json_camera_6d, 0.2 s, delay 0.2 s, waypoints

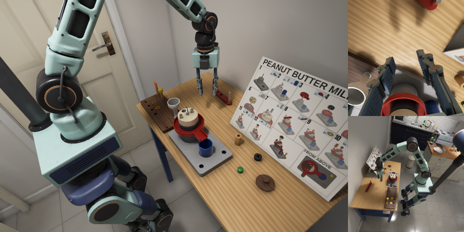R 145 -111 842, 15 74 66, 95 8 -30, 44. Base. Camera 640, -16 -73 -67
{"arm": {"position": [0.145, -0.111, 0.842], "rotation": [0.273, -0.671, 0.690, 0.950, 0.076, -0.302], "gripper": 0.044}, "base": [0.000, 0.000, 0.000]}

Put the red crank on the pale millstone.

{"arm": {"position": [0.197, -0.140, 0.925], "rotation": [-0.155, -0.644, 0.749, 0.976, -0.219, 0.014], "gripper": 0.044}, "base": [0.000, 0.000, 0.000]}
